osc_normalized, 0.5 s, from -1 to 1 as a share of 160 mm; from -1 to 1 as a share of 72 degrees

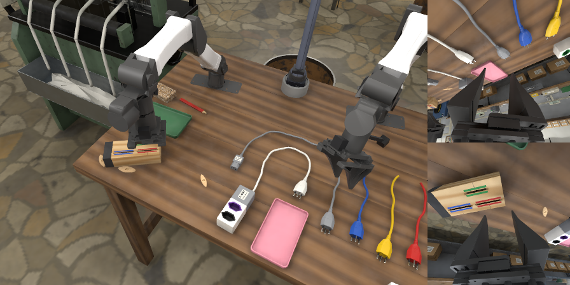R 490 -361 947, 11 6 -99, -41 91 1, 49. L 466 184 965, 48 -15 -87, 73 61 30, 50. Camera 1020 6 1647, -62 -21 -75, -32 95 0

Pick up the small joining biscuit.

[0.137, 0.785, -0.087, 0.017, -0.007, 0.100, 0.09, 0.068, -0.271, 0.097, 0.028, -0.150, -0.199, -0.07]
